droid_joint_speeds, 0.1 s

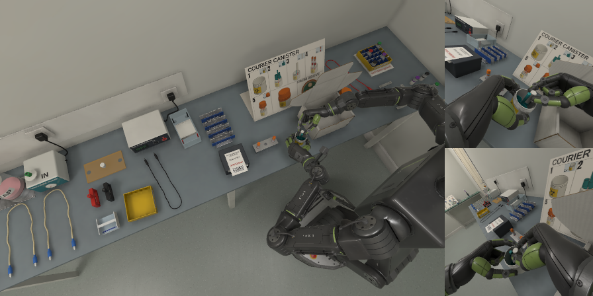R joints 53 44 -70 105 83 -30 49, 455 0 159, -30 78 -55, 95 31 -7, 2, tips 15 34 124, 16 59 125, 7 45 62, -10 43 56, -22 42 51. L joints 29 37 -68 126 -14 -65 137, 440 20 124, 42 -74 -52, -86 -51 4, 48, tips 15 -15 124, 24 -78 125, 6 -78 125, -10 -43 56, -22 -42 51. Torso joints 455. Base. Camera 264 553 1183, 32 -20 -93, -62 -79 -4

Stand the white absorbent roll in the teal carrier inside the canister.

[0.00, 0.00, 0.00, 0.00, 0.00, 0.00, 0.00, 1.00, 0.000, -0.050, 0.010, -0.010, 0.030, 0.010, 0.000, 0.000, 0.000, 0.000, 0.000, 0.000, 0.000, 0.000, 0.000, 0.00, 0.00, 0.00, 0.00, 0.00, 0.00, 0.00, 0.66, 0.000, 0.000, 0.000, 0.000, 0.000, 0.000, 0.000, 0.000, 0.000, 0.000, 0.000, 0.000, 0.000, 0.000, 0.000, 0.000, 0.000, 0.000, 0.00]
